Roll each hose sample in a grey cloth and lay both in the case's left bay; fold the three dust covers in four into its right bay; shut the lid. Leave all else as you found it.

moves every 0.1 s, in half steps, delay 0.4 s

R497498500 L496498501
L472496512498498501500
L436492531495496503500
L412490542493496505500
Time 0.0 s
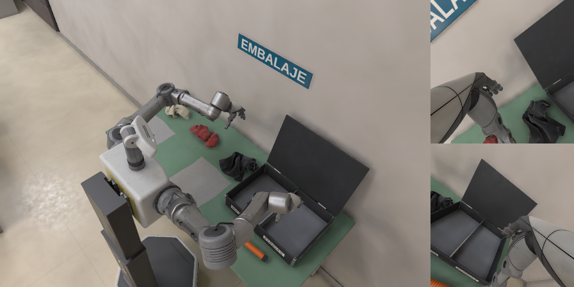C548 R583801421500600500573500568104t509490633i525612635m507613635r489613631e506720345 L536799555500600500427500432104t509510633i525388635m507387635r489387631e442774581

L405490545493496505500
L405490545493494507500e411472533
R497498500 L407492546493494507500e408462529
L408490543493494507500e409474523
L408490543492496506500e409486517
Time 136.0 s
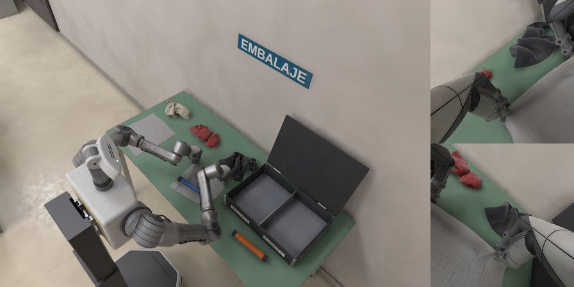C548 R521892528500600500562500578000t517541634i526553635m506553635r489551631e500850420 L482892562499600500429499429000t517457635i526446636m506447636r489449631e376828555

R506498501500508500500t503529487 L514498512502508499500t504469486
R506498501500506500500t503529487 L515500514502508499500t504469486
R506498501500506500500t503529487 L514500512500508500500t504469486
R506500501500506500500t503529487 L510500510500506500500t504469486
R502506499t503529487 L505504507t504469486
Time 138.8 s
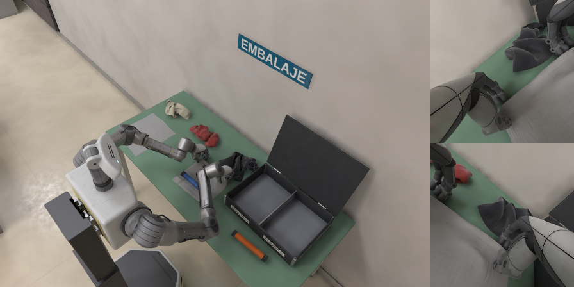C548 R524896530500600500571500571036t514525634i525577635m507577635r489577631e497850424 L489896568499600500422499438036t514475634i525423635m507423635r489423631e381826555

hold
hold
L500498497
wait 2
R499484498 L498484497
R498470497 L498472497
R497464495 L496468498
R492466496t500498500i500502500m500502500r500502500 L493470497t500502500i500498500m500498500r500498500
R470466492t499495500i500506500m500506500r500506500 L477468499t500503500m500497500r500497500
R443464489t499491500i500509500m500509500r500509500 L457464498500502500500
R430464488t498490500i500510500m500510500r500510500 L443462499
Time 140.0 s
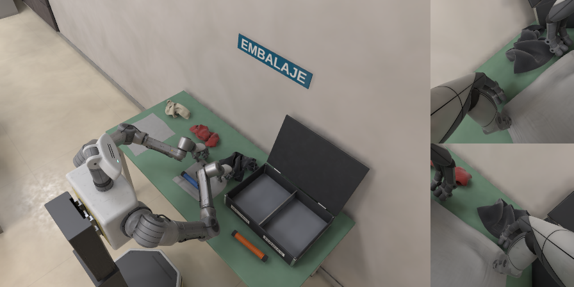C548 R523892530500600500571500571036t514525634i525577635m507577635r489577631e498850423 L489893568499600500422500438036t514475634i525423635m507423635r489423631e381824556

R428464488e485506506 L437460501e443468520
R428464488e493500507 L434462500e442466519
R429468486e506492508 L434462500e440468516
R428478482e502498503 L434462500e439468511
R429488476500496500500 L436462499e441464510
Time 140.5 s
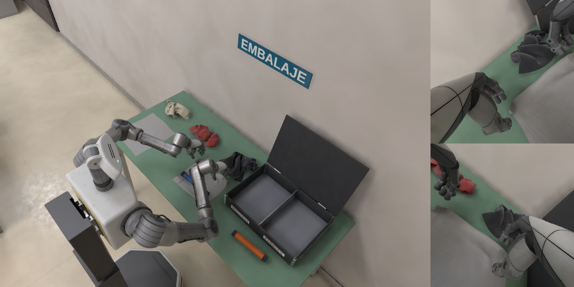C548 R511883528500600500571500571055t513516634i525586635m507586635r489587631e495852423 L479883568500600500421500439041t514478634i525421635m507420635r489420631e368818561

R428494475e488510496 L434462500500500500500
R428496475498496501500e500498500 L434460500
R430496474498496501500e500500503 L436460499
R437496476498496501500e487508502 L441464500
R460498484 L463476499
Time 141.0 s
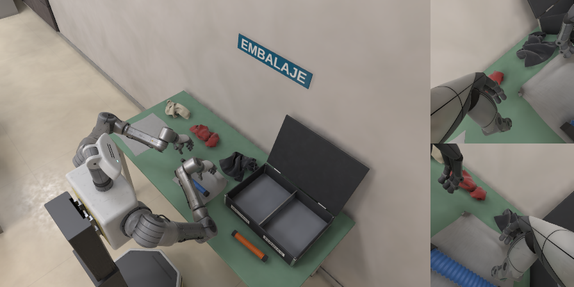C548 R492877524500600501570499572059t512513634i525588635m507588635r489589631e494853422 L461873569500600500421500439041t514478634i525421635m507420635r489420631e350809564

R485498493500498500500
hold
hold
hold
hold
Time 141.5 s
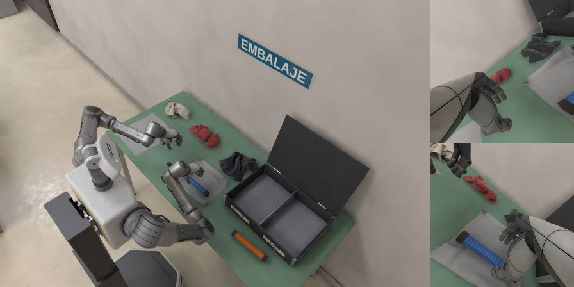C548 R476876518500600500568500574059t512513634i525588635m507588635r489589631e492855422 L446865569500600500421501439041t514478634i525421635m507420635r489420631e339800564

hold
L498498497
hold
hold
R505520504500502500500t500503500i500498500m500498500r500498500
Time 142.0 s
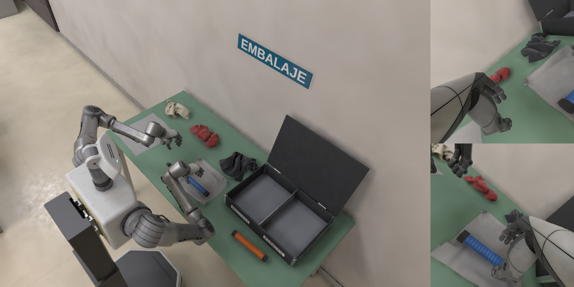C548 R477877519500600500567500574059t512513634i525588635m507588635r489589631e492855422 L447865569500600500421500439041t514478634i525421635m507420635r489420631e339800564

R509542509500504500500t500504500m500499500r500497500
R510548510500506500500t501511499i500495499m500497499
R510546510500506500500t500501500i500499500m500499500
R506538505m500499500
R502526499
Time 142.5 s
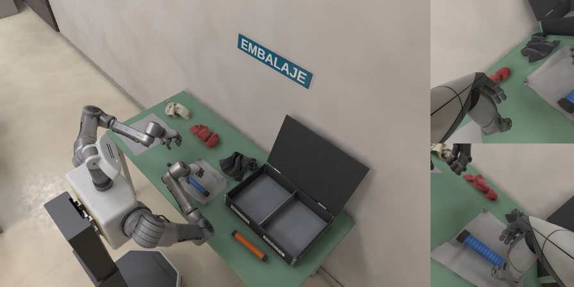C548 R478881520500600500568500573056t513515634i525587635m507587635r489588631e491855422 L446865569500600500421500439041t514478634i525421635m507420635r489420631e338800564

R499520496e502502496
R500520497i500499500
R499522498
R499520498
R500512497
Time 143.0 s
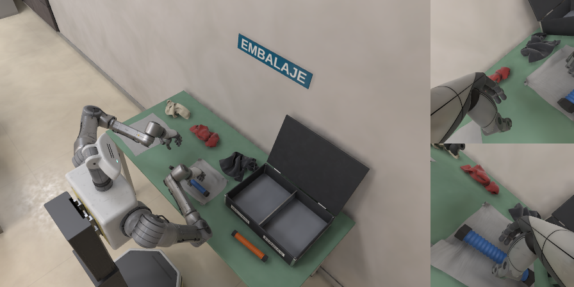C548 R479891521500600499570500571054t513517634i525586635m507586635r489586631e489857421 L446865569500600500421500439041t514478634i525421635m507420635r489420631e339800564

hold
hold
Rt500501500i500498500m500498500r500498500
Rt501505500i500495500m500495500r500495500
Rr500495500
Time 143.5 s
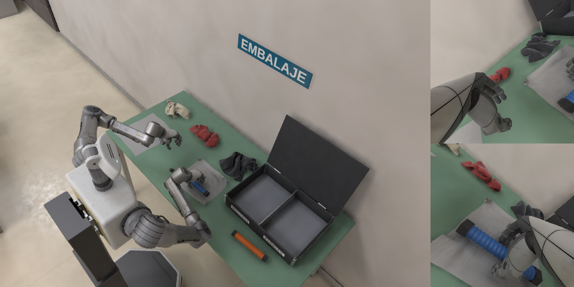C548 R479895522500600500570500571053t513516634i525585635m507586635r489586631e489858420 L447865569500600500421500439041t514478634i525421635m507420635r489420631e338800564

Ri500495500m500495500r500495500
Rt501504500i500495500m500495500r500495500
Ri500495500m500495500r500495500
Rt501504500i500495500m500495500r500495500
Rt501504500i500495500m500495500r500495500
Ri500495500m500495500r500495500
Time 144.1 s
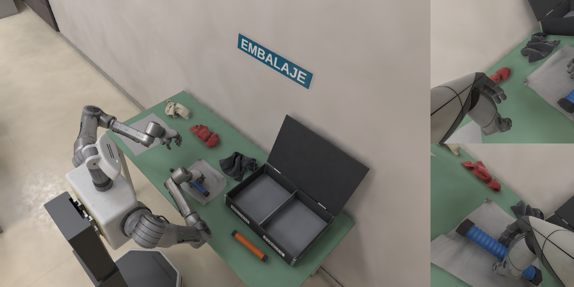C548 R479895522500600500570500571042t514522634i525579635m507580635r489580632e489858420 L447865569500600500421500439041t514478634i525421635m507420635r489420631e338800564

Rt501504500i500495500m500495500r500495500
Rt501504500i500495500m500495500r500495500
Rt500499500i500499500m500495500r500497500
Rt501508498i500496499m500499499
Rt501517496i499493497m500498498r500497499
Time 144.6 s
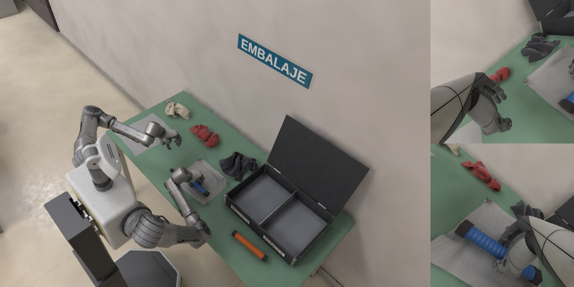C548 R479895522500600500570500571030t515526634i525572636m507572635r489572632e489858420 L447865569500600500421500439041t514478634i525421635m507420635r489420631e338800564

Rt502524494i499489497m500496498r500497499
Rt502522494r500496499
Rt502521494i499488496m500494498
Rt502521494
Rt502521494i498487496
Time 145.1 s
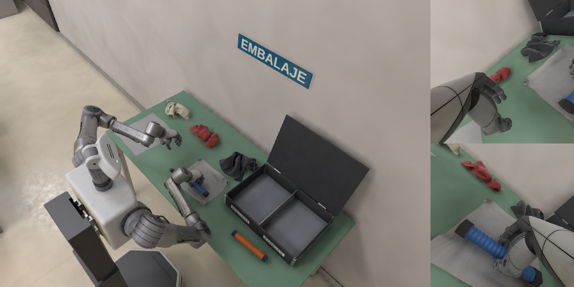C548 R479896522500600500570500571027t515528634i525570635m507571635r489570632e489858420 L447865569500600500421500439041t514478634i525421635m507420635r489420631e338800564

R499496498t502521494
R500484500t502521494
R504474502t502521494
R515480507t502521494
R524492513t501521494
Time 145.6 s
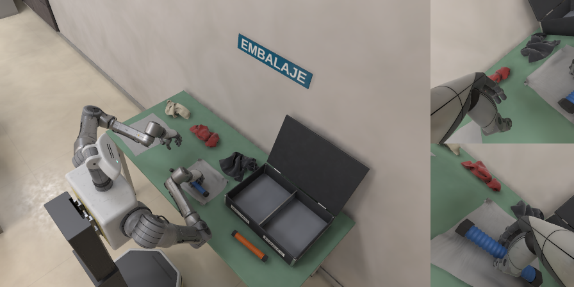C548 R479895522500600500570500571026t515528634i525570635m507570635r489570632e489858420 L447865569500600500421500439041t514478634i525421635m507420635r489420631e338800564

R529496516t501521494
R529498516t501521494i499488496
R519504509t501521494e510490507
R507508503t501521494e507494503
R502510499t501521494
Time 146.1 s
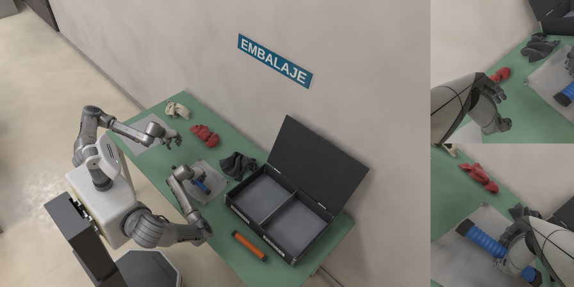C548 R484892525500600500570500571026t515528634i524570635m507570635r489570632e490856422 L447865569500600500421500439041t514478634i525421635m507420635r489420631e338800564

R502510499t501516496i499491498m499496499
R502506499t500505499i500497500m500499500r500499500
Rt500499500i500501500m500501500r500501500
hold
Rm500501500r500501500
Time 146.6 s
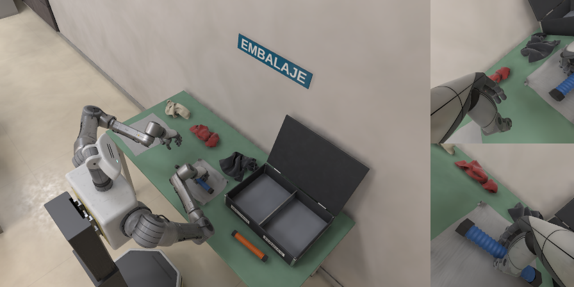C548 R486895527500600500570500571026t515528634i525570635m507570635r489570632e491855423 L447865569500600500421500439041t514478634i525421635m507420635r489420631e338800564

Rt500500499i500501500m500501500r500501500
Rt500498500i500503500m500503500r500503500
Rt499494500i500509500m500507500r500508500
Rt499491500i500511500m500510500r500511499
Rt499494500i500508500
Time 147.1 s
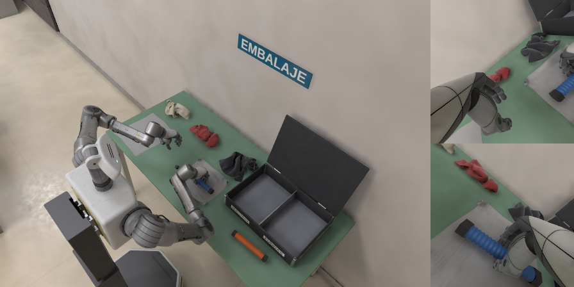C548 R486895527500600500570500571030t514526634i525572635m507572635r489572632e491855423 L447865569500600500421500439041t514478634i525421635m507420635r489420631e338800564

Rt500498500
Rr500501500
hold
hold
hold
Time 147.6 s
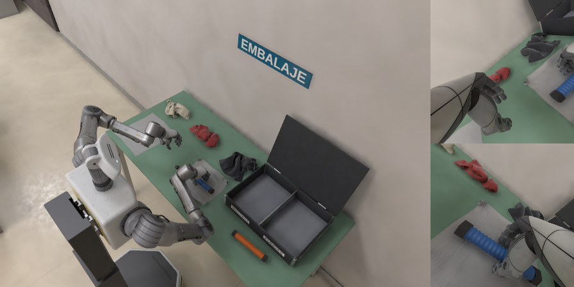C548 R486895527500600500570500571048t513519634i525583635m507583635r489583631e491855423 L447865569500600500421500439041t514478634i525421635m507420635r489420631e338800564

R500482497 Lt501496500i500502500m500503500r500504500
R501464494 L500500493t501495500i500504500m500505500r500505500
R501456494 L499510471r500505500
R501460492t500502500i500498500m500498500r500498500 L498522445t501496500i500504500m500505500r500504500
R503468476t501505500i500495500m500495500r500495500 L499526432t500501500i500499500m500501500
R506478459i500495500 L498528431t500493499i499503500m500502500
R507486444t501504500i500495500m500495500r500495500e518506460 L499528432t500501500i500500501
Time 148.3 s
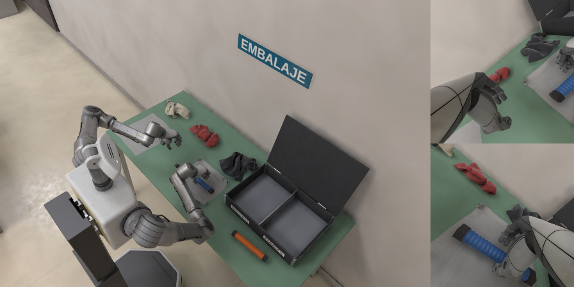C548 R487889526500600500570500571048t513519634i525583635m507583635r489583631e492854423 L446866567500600500421500439033t515474634i525424635m507424635r489424631e339802563

R507492437t501504500i500495500m500495500r500495500e520506449 L502530433t500498500i500501500
R505498435i500495500m500495500r500495500 L511532436500498500500t501489498i500506499m500504499
R505504438498498501500t501503500 L521538436500496500500t500499500i500502500m500501500
R504512441498496501500t500499500i500499500m500499500 L527542437498494501500t500493498i499506499m500503499e551560481
R504518446501494502500t500505499i500497499m500498499 L529540438500494500500t499507502i500498501m500498501e551558479
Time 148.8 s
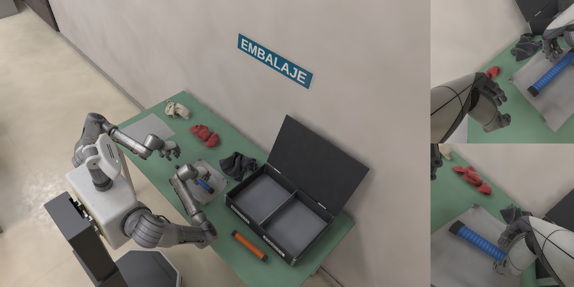C548 R488884515500600500570500571036t514524634i525576635m507576635r489577631e496855415 L446874549500600500421500439029t515471634i525426636m507427635r489427631e342814560

R501520450501492502500t500500501i500499500m500499500 L529540438500494500500t499505501e550558474
R501520453500494500500t500501500 L524536441500494500500
R499512471500496500500t500507499i499496500m500498500 L515520462m500499500
R499502488t500501500i500501500m500501500 L505506487
hold
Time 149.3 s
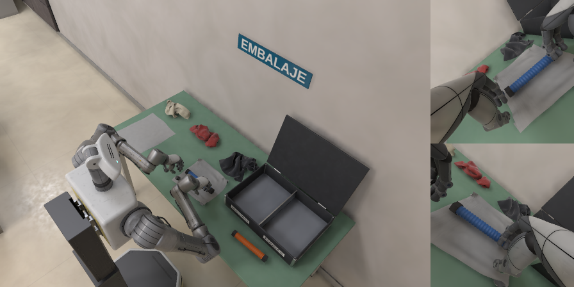C548 R489887500500600501567500574027t515528634i525571635m507572635r489573631e499858398 L453886532500600500424500434024t515469634i525429635m507428635r489427631e354830554

hold
Rt500499500
hold
hold
L500500500
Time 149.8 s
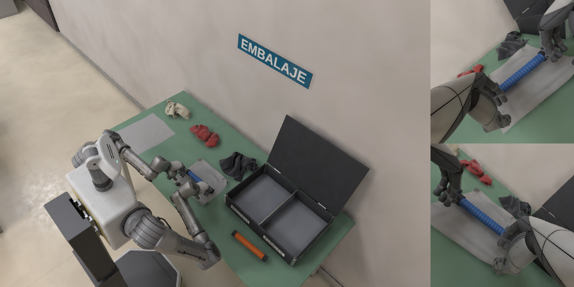C548 R489889496500600500566500575028t515529634i525572635m507573635r489573631e499858394 L456889528500600500425500433027t515471634i525428636m507427635r489427631e357835552

L500500500
hold
hold
R499506498 L499504496
R499514498 L498512497
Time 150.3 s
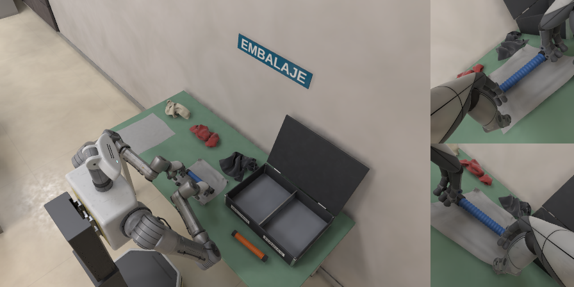C548 R489889496500600500566500575028t515529634i525573635m507573635r489573631e499858394 L456889528500600500425500433028t515471634i525428636m507427635r489427631e357835552

R499516498 L498516497
R498514497 L498516497
R498514497 L497514495
R499514498 L497514495
R499514498 L498516497
R498514497500500497500 L498514497502500499500
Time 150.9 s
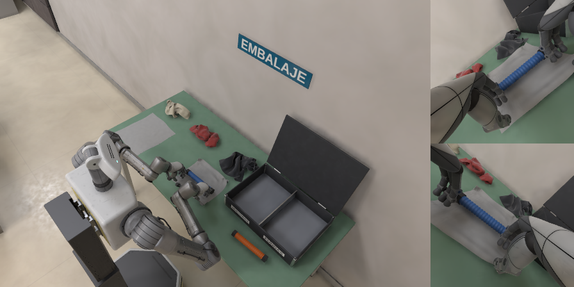C548 R489892496500600500566500575028t515529634i525573635m507573635r489573631e498859393 L456892528500600500425500433028t515471634i525428636m507427635r489427631e357836551

R498508497 L499508496
R499502498500500500500
L499498498
hold
hold
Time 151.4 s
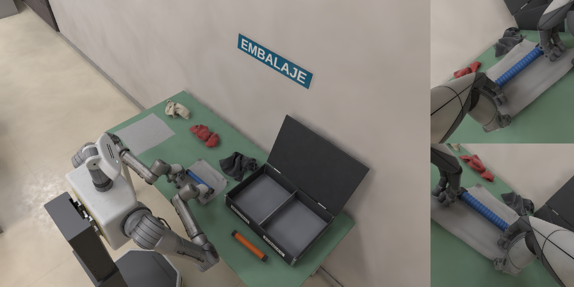C548 R489896496501600500566499575028t515529634i525573635m507573635r489573631e497860392 L455896527500600500425501433028t515471634i525428636m507427635r489427631e356838549

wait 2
R499502498 L499502498
R499506498 L499504498
R499506498 L499504498
R500506497 L499502498
L500504497
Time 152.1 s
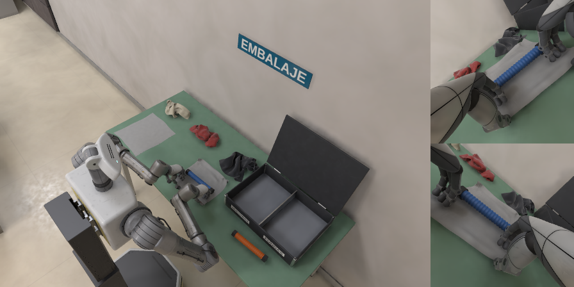C548 R489896496500600500566500575028t515529634i525573635m507573635r489573631e497860393 L455896527501600501425501433028t515471634i525428636m507427635r489427631e356838549

hold
L499506498i500499500
hold
Rm499500500
Rt500500501
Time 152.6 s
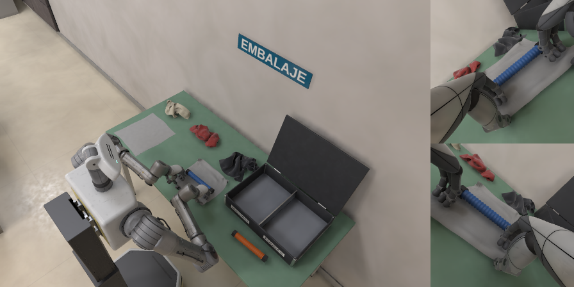C548 R489897496500600501566499575028t515529634i525572635m507573635r489573631e496860392 L455897527501600501425501433027t515471634i525428636m507427635r489427631e356839548

Li501499500
Lt500500501
Rt500501500m501500500 Li501500500m500501500r500501500
Rt501504500i500496500m501496500r500496500 L499504498t500497500i500504500m500504500r500504500
Rt501506500r500495500 Lt501495500i499505500m500505500r500505500
R500504497i500495500m500495500r500495500 Lt501495500i499505500m500505500r500505500
Rt501507499i500495500m500495500r500495500 Li500505500m500505500r500505500
Rt501507499i500495500m500495500r500495500 Lt501494500i500505500m500505500r500505500
Rt501507499i500495500m500495500r500495500 L500504500t501493500i500505500m500505500r500505500
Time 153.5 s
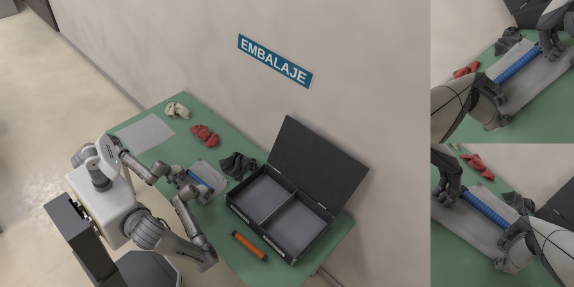C548 R489897496500600500566500575024t515530635i525570635m507570635r489570631e497860393 L455897527500600500425501434024t515470634i525430635m507430635r489430631e356839549

Ri500495500m500495500r500495500 Lt501492499i500506500m500505500r500505500
Rt501505500i500495500m500495500r500495500 L500504500t502491499i500505500m500505500r500505500
R499506498t501504500i500495500m500495500r500495500 Lt501491499i500506500m500505500r500505500
Rt501504500i500495500m500495500r500495500 Li500506500m500506500r500505500
Rt501506500i500494500m500495500r500495500 Lt501494500i500506500m500506500r500505500
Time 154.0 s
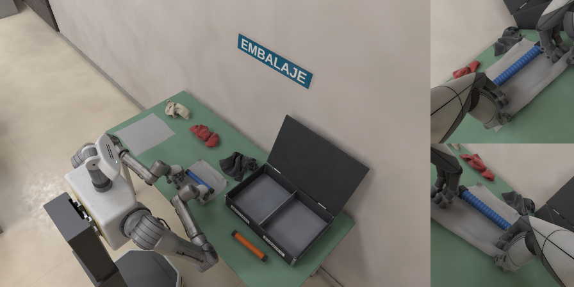C548 R489897496500600500566500575010t516537634i525563635m507563635r489563631e497860393 L455897527500600500425500434013t516467635i525438636m507438636r489437631e356839549

Rt501506500i500494500m500494500r500495500 Lt501494500i500507499m500506500r500506500
R500506497t501507500i500494499m500494500r500495500 Lt501494500m500506500r500505500
R500506497t501508499i499494498r500496500 L499506498t501493500m500505499
Rt501507498i499496499m499497499 Lt501492499i499501500m499503499
Rt502519494i497490497m499494497 Lt502483494i498507497m499506497
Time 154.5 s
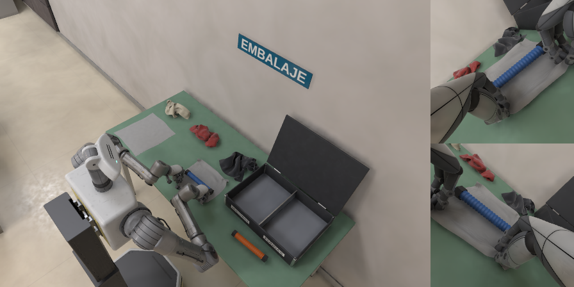C548 R489897496500600501566499575001t517540635i525556636m507556636r489555631e496860393 L455897527501600501425501433000t517459635i525445636m507445636r489445632e356839549

R500506497t504529488i496485493m499491495 Lt503472488i496514494m499509495
Rt504535485i495482492m499489495 Lt504467484i495517492m499511494
Rt504534485m499489494 L498504501t504467485
Rt504533485 Lt504469485i494514493
R499506496t504533485 Lt504470486
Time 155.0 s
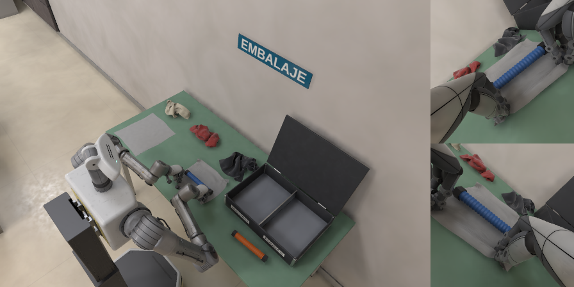C548 R489897496500600501566499575000t517541636i526554636m507554636r489551631e496860393 L455897527501600500425501434000t517456636i526449635m507448636r489448632e356839549

Rt504533485 L499504498t503471486i494517492
Rt504533485 Lt503472487
Rt504533485 Lt503472487
Rt504533485 Lt503472487
R500500497t504533485 L500498500t503472487
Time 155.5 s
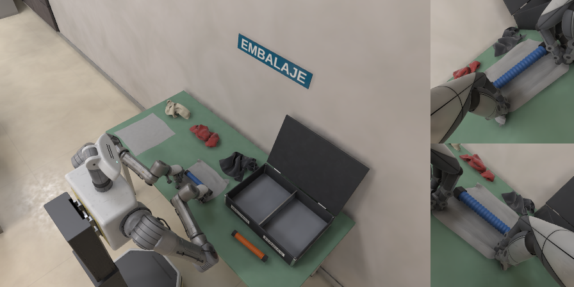C548 R489897496500600501566499575000t517542635i525553635m506553636r489551631e496860393 L455897527501600501425501434000t518452634i526446636m506452634r489448632e356839548

R502492499t504533485 L501490502t503472487
R506486501t504533485 L503484505t503473486
R504480502t504533485 L503480505t503474487
R503480500t504533485 L504480502t503474487
R503480500t504533485 L506480501t503474487
R504480502t504533485 L505480504t503474487
R504480502t504533485 L505480504t503474487
